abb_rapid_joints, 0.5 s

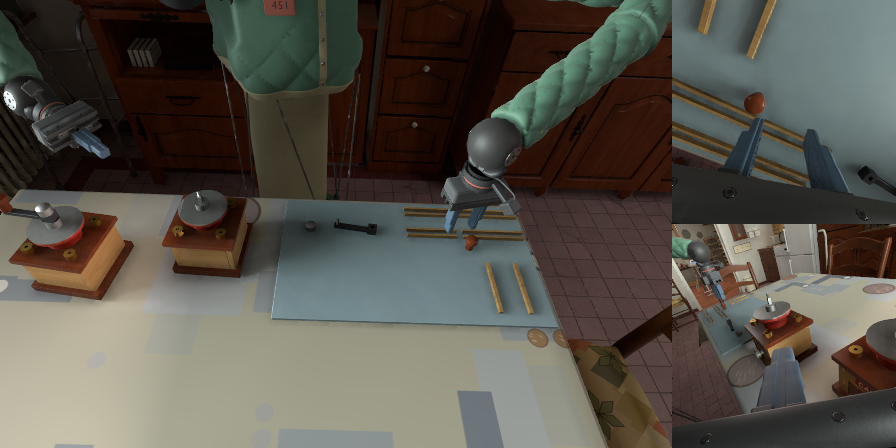R joints 51 124 -104 142 35 34 20, 332 -452 185, 72 65 -22, 67 -74 0, 0. L joints 97 56 -115 124 82 -72 -113, 611 241 88, 0 0 -100, -4 -100 0, 42. Torso joints 643. Base. Camera 1078 -175 716, -63 19 -75, 26 97 3
T_ROB_R: MoveAbsJ [51.4,123.6,-103.8,141.8,35.1,34.1,19.7], vmax, fine, tool0;
T_ROB_R: g_MoveTo 0.0;
T_ROB_L: MoveAbsJ [97.2,55.8,-115.1,124.3,82.2,-71.6,-113.1], vmax, fine, tool0;
T_ROB_L: g_MoveTo 42.3;
Set_torso [643.1];
Set_base [0.0,0.0,0.0];

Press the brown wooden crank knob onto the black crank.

T_ROB_R: MoveAbsJ [51.5,123.4,-104.0,141.7,35.1,34.2,19.5], vmax, fine, tool0;
T_ROB_R: g_MoveTo 0.1;
T_ROB_L: MoveAbsJ [96.6,58.7,-116.1,122.4,81.7,-70.7,-116.8], vmax, fine, tool0;
Set_torso [645.1];
